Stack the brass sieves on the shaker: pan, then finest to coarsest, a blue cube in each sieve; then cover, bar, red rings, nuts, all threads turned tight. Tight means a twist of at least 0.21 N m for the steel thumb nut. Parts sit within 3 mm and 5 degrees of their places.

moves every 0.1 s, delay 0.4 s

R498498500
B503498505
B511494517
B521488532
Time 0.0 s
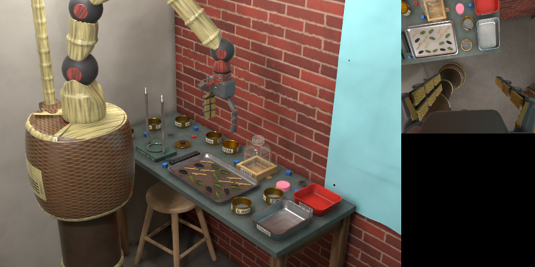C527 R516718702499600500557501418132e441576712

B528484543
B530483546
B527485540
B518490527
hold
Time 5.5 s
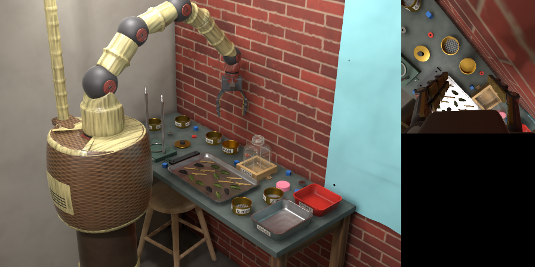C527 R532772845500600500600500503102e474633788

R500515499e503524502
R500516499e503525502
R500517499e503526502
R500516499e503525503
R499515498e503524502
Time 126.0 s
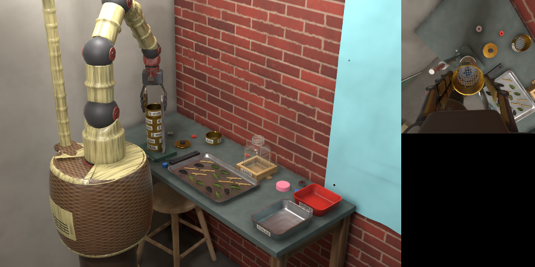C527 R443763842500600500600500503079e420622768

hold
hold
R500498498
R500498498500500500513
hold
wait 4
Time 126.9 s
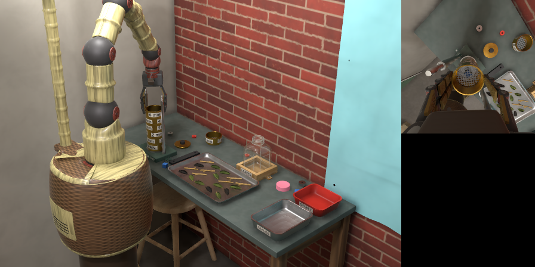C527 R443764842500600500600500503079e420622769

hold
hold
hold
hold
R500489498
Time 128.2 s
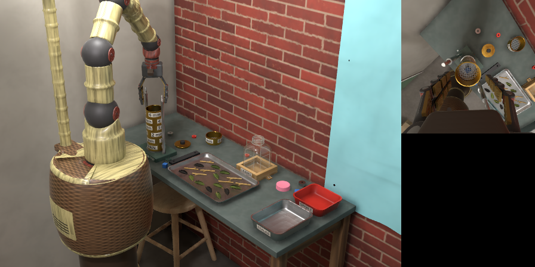C527 R443747842500600500600500504092e417615758

R515546457499478500500
R512554462499478500460
R510557468500477499460
R509560472500477499460
R508561476500478499500
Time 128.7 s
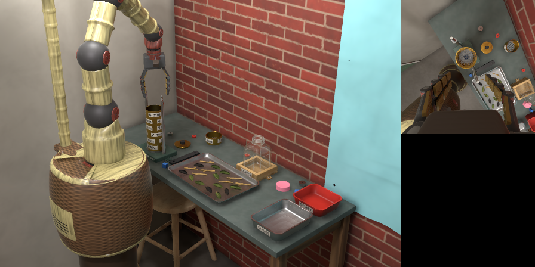C527 R448744827500600501596500529084e417613748

R507563480500478499500
R505564483500478499500
R504561485500480500500
R504556488500482500500
R503542491501486499500
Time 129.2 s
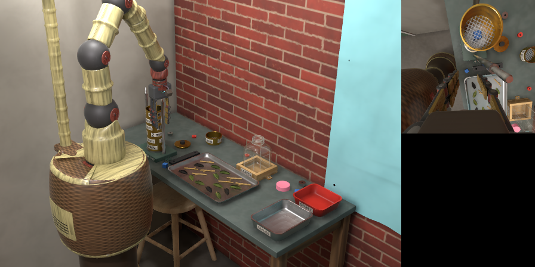C527 R453774813499600500578501563041e426622759

R502528493501490499500
R500512496501495499500
hold
hold
hold
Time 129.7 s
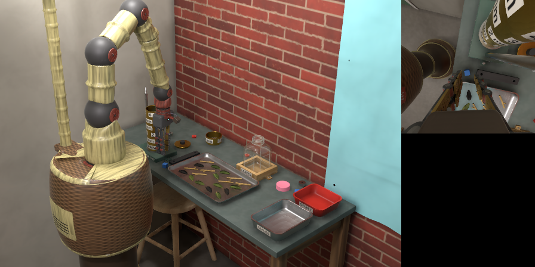C527 R455800807499600499556501583032e435634772

hold
R501505498500498500500
R501512497500496500500
R500518497
R500518498
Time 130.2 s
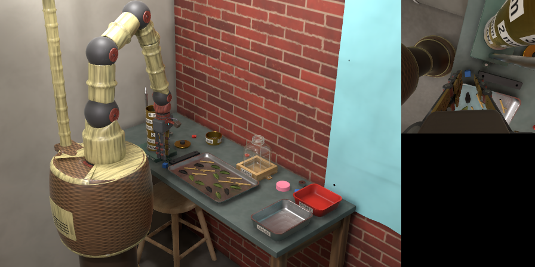C527 R455803807500600500553500585032e436636773

R500517499
R500515498
R500509499
hold
hold
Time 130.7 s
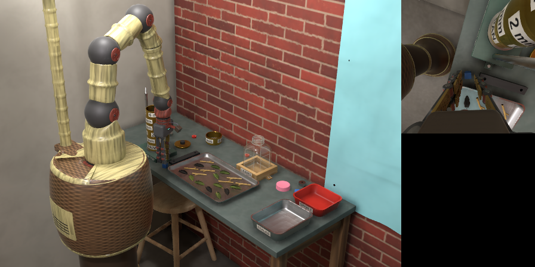C527 R456811806500600500550501587032e440643778

R500498498500499500478
hold
hold
hold
hold
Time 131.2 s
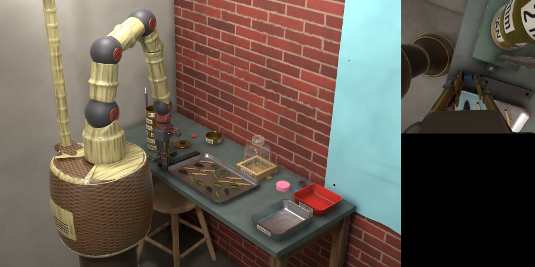C527 R456814806500600500550500587032e440645780

hold
hold
hold
hold
hold
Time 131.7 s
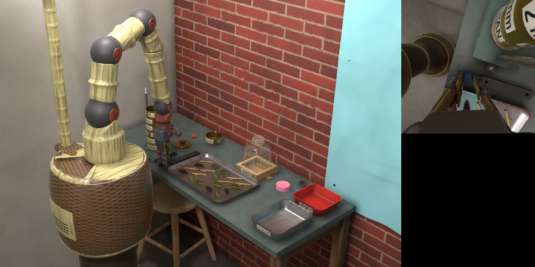C527 R456814806500600500549500587023e441645780

hold
hold
R499486499
R499473499
R500459500501501500500
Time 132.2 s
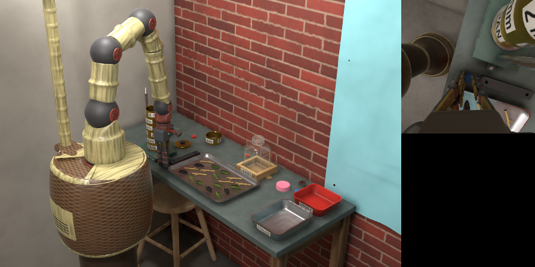C527 R456814806500600500549500587018e441645780

R499453499500502500500
R499449501500506500500
R496448502499511500500
R492444505500522501500
R489438508500532501500
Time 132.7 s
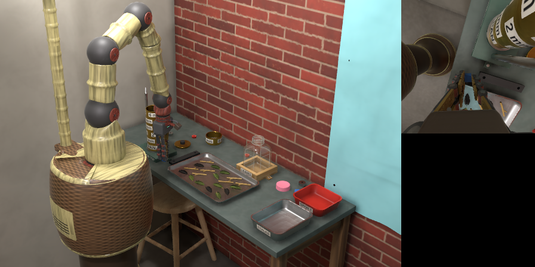C527 R455801806500600501550499587018e435634771

R486437510500539501500
R485439511499541501500
R485442513500542501500
R487443515500543501500
R488446519500543501500
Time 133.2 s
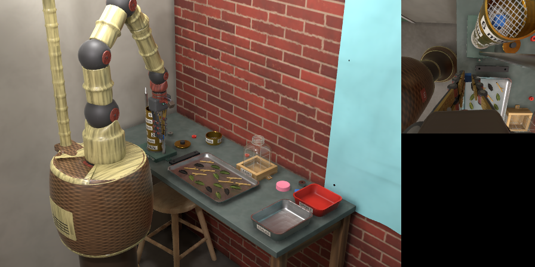C527 R452776809500600501576499565018e425621757

R490449523500543501500
R492454530500543501500
R494458537500543501500
R497466545500542501500
R499476547501540500500
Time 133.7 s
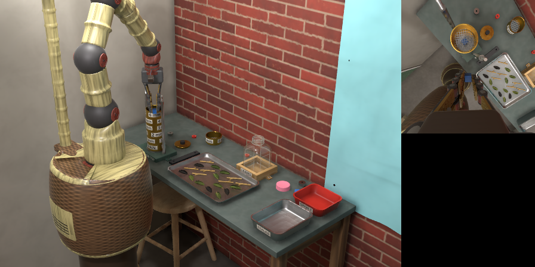C527 R445745818501600500600499490018e413611742

R500501538501532500500
R500525525501521500500
R500544510501510500500
R500548502
R500543497
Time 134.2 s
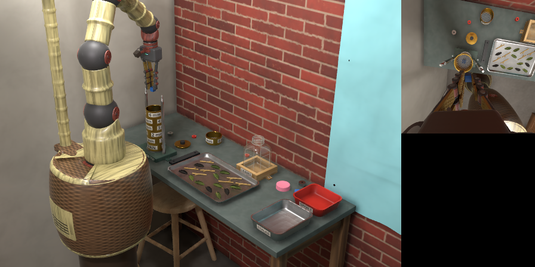C527 R443732839501600499571499429018e415612752

R500531498
R500516498
R500506498
hold
hold
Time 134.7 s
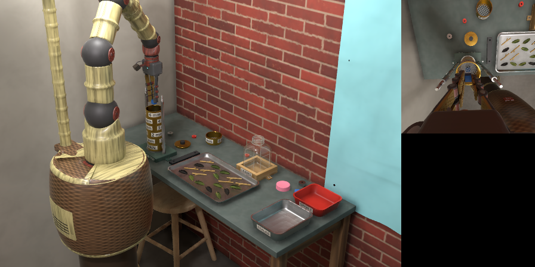C527 R443753842501600500564499423018e418618763

hold
R500504499
R500511499
R500515498
R500515498
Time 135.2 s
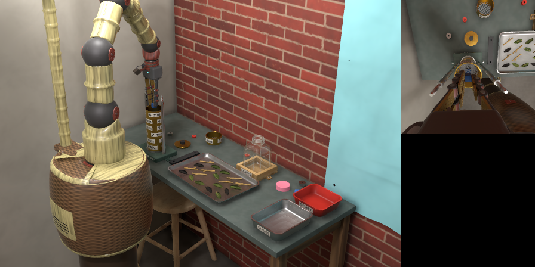C527 R443755842501600500564499423018e419618764

R500513498
R499511498
hold
R500501499
hold
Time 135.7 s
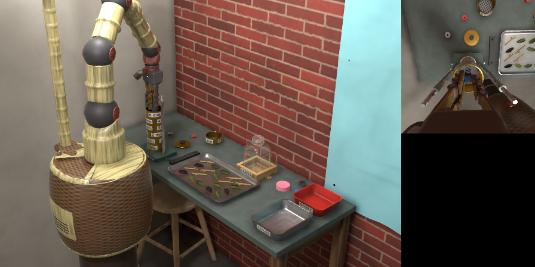C527 R443762842501600500564499423018e420621768

hold
R500499498500500500510
R500499498500500500509
hold
hold
hold
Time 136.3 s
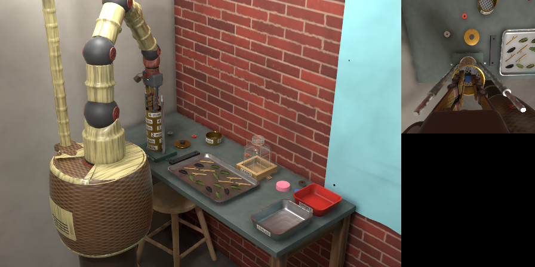C527 R443764842500600500564500423018e420622769

R500498499
hold
hold
R500488498
R501478499
R505470503
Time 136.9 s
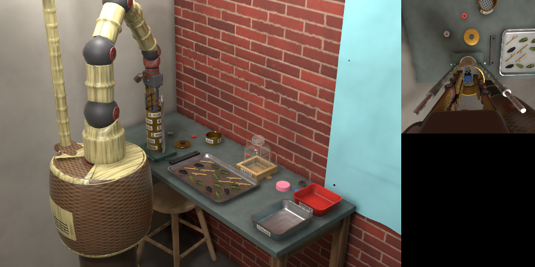C527 R443764842501600500564499423027e420622769

R510473507
R522480517
R532490525
R539497529500499500500
R541502528500496500540
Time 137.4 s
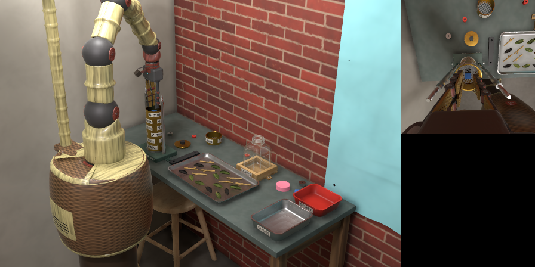C527 R444756843501600500564500423027e419619766

R543513522500491500540
R546524518501485500540
R548536513501479499540
R550541511501476499540
R549545509501475499540
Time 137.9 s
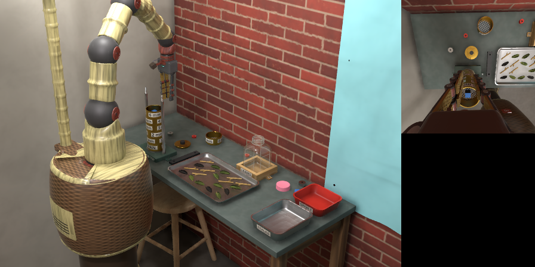C527 R461754856500600499567500426027e427624774

R549545509501474499540
R548546508501474499540
R549545508501474499536
R547543508501476499500
R543539508501478499500
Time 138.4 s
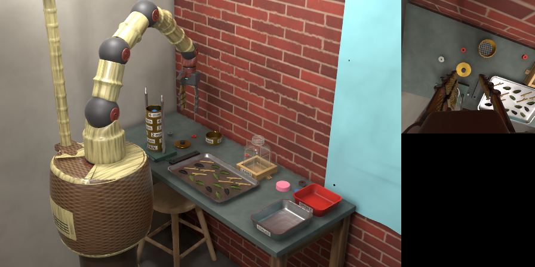C527 R486773864499600499589501455062e443639788

R532529506501482499500
R521519503501488498500
R510507501501494498500
hold
hold
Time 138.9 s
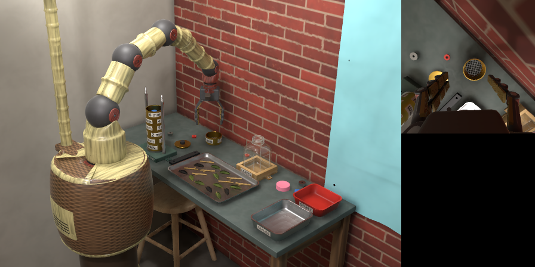C527 R510797869498600499600502498102e461664799

hold
hold
R500507499
R500514498
R499519497
